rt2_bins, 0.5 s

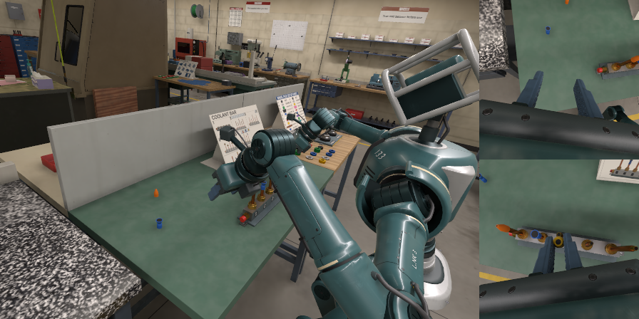R 435 -10 210, 55 19 -81, 35 -94 1, 16. L 399 408 266, 59 -21 -78, -34 -94 -1, 50. Base. Camera 116 833 586, 46 -78 -42, -83 -54 10

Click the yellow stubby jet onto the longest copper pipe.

0 137 132 119 129 128 128 254 128 128 128 128 128 128 140 128 128 128
